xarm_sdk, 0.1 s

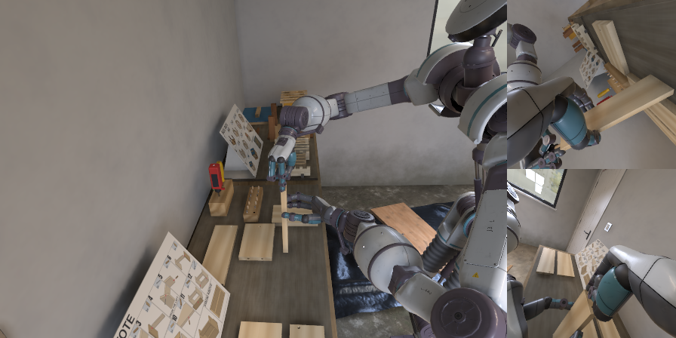R 604 70 1115, 6 34 -94, 44 83 33, 0, tips 30 54 100, 26 60 154, 8 55 93. L 589 54 1008, 100 0 2, 0 100 2, 48, tips 19 -23 153, 30 -91 155, 6 -92 154. Base. Camera 535 980 1704, 15 -86 -49, -99 -12 -9
right.set_servo_cartesian([603.5, 70.4, 1115.2, 160.5, -5.9, 154.2])
right.set_gripper_position(0)
right.move_thumb(29.5, 54.0, 100.0)
right.move_index(25.7, 60.4, 153.8)
right.move_middle(8.3, 54.7, 93.4)
left.set_servo_cartesian([589.1, 54.1, 1007.8, 45.5, 88.3, 45.5])
left.set_gripper_position(345)
left.move_thumb(19.2, -22.9, 153.0)
left.move_index(30.0, -91.2, 154.6)
left.move_middle(5.9, -92.2, 154.0)
base.move(0.0, 0.0, 0.0)

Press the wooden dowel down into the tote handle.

right.set_servo_cartesian([603.5, 68.9, 1104.2, 160.7, -5.9, 154.2])
right.move_thumb(29.6, 54.4, 99.6)
right.move_index(26.0, 59.1, 153.6)
right.move_middle(8.3, 54.6, 93.2)
left.set_servo_cartesian([589.7, 54.8, 1008.0, 39.3, 88.4, 39.4])
left.set_gripper_position(241)
left.move_thumb(25.7, -64.0, 140.9)
left.move_index(29.2, -63.9, 147.5)
left.move_middle(6.2, -76.3, 149.0)
base.move(-0.2, -0.2, 0.0)
